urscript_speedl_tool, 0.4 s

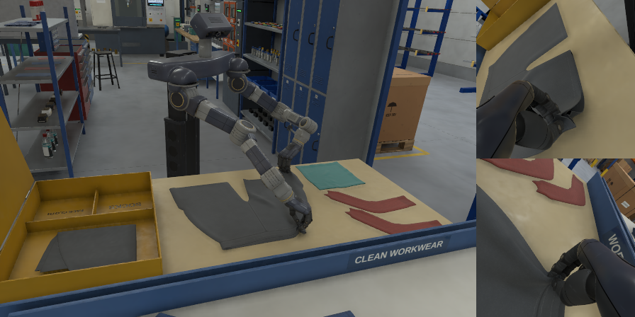R 264 777 1127, 3 100 1, 100 -3 3, 0, tips 10 50 120, 20 57 125, 3 60 126, -13 52 122, -27 54 109. L 261 743 1538, 4 100 2, 85 -5 53, 0, tips 16 -45 121, 19 -61 125, 4 -58 124, -12 -55 122, -28 -57 109. Base. Camera 809, 2 41 91, 100 -4 0

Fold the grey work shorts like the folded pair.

speedl(in_tool([-0.005, -0.011, -0.035, -0.10, 0.03, 0.00]), a=5) # right
rq_move(255) # right
set_thumb([0.000, 0.000, 0.000]) # right
set_index([0.000, 0.000, 0.000]) # right
set_middle([0.000, 0.000, 0.000]) # right
set_ring([0.000, 0.000, 0.000]) # right
set_little([0.000, 0.000, 0.000]) # right
speedl(in_tool([0.010, -0.035, -0.104, -0.14, -0.04, 0.00]), a=5) # left
rq_move(255) # left
set_thumb([0.000, 0.000, 0.000]) # left
set_index([0.000, 0.000, 0.000]) # left
set_middle([0.000, 0.000, 0.000]) # left
set_ring([0.000, 0.000, 0.000]) # left
set_little([0.000, 0.000, 0.000]) # left
set_base([0.000, 0.000, 0.000])
